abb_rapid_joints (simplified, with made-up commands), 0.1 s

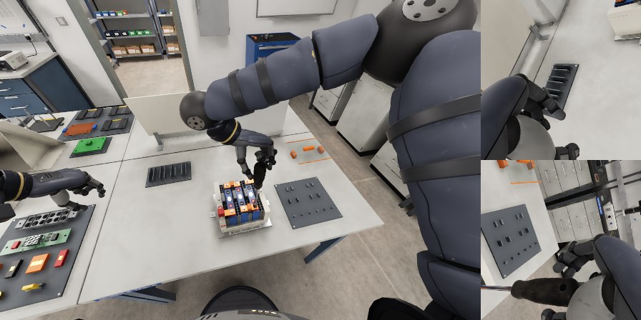R joints 120 2 -117 97 112 -108 129, 417 -70 315, -38 -25 -89, 55 -84 0, 44, tips 14 17 124, 24 77 125, 6 76 125, -10 40 62, -21 39 56. L joints 110 105 -112 122 97 -56 -21, 390 401 243, 0 0 -100, -82 57 0, 19, tips 15 -23 125, 16 -70 125, 6 -43 74, -10 -40 66, -21 -39 59. Torso joints 864. Base. Camera 129 -4 674, 67 -4 -74, -5 -100 0
T_ROB_R: MoveAbsJ [119.7,2.0,-116.7,97.1,111.5,-108.5,129.3], v10, fine, tool0;
T_ROB_R: g_MoveTo 44.4;
T_ROB_R: Set_thumb [14.5,16.7,124.0];
T_ROB_R: Set_index [24.0,76.7,124.9];
T_ROB_R: Set_middle [6.0,75.5,124.8];
T_ROB_R: Set_ring [-10.1,40.5,61.6];
T_ROB_R: Set_little [-21.5,39.2,55.9];
T_ROB_L: MoveAbsJ [110.4,104.7,-111.8,121.7,97.0,-55.7,-20.9], v10, fine, tool0;
T_ROB_L: g_MoveTo 18.7;
T_ROB_L: Set_thumb [15.3,-23.0,124.6];
T_ROB_L: Set_index [15.5,-70.2,125.4];
T_ROB_L: Set_middle [6.4,-43.2,73.8];
T_ROB_L: Set_ring [-9.8,-39.9,66.0];
T_ROB_L: Set_little [-21.0,-39.2,59.4];
Set_torso [863.8];
Set_base [0.0,0.0,0.0];

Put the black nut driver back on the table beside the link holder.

T_ROB_R: MoveAbsJ [119.4,-1.3,-118.4,93.5,112.0,-111.0,119.8], v150, fine, tool0;
T_ROB_R: g_MoveTo 44.9;
T_ROB_R: Set_thumb [15.1,16.9,124.0];
T_ROB_R: Set_index [24.0,76.2,125.3];
T_ROB_R: Set_middle [6.0,75.4,124.7];
T_ROB_R: Set_ring [-10.1,40.5,63.3];
T_ROB_R: Set_little [-21.5,39.1,57.3];
T_ROB_L: MoveAbsJ [110.3,104.6,-111.9,121.7,96.9,-55.5,-20.9], v10, fine, tool0;
T_ROB_L: g_MoveTo 18.6;
T_ROB_L: Set_thumb [15.7,-23.3,124.6];
T_ROB_L: Set_index [15.4,-69.9,125.4];
T_ROB_L: Set_middle [6.4,-43.7,73.9];
T_ROB_L: Set_ring [-9.9,-39.8,66.0];
T_ROB_L: Set_little [-20.7,-39.2,59.4];
Set_torso [864.8];
Set_base [0.1,0.2,0.0];
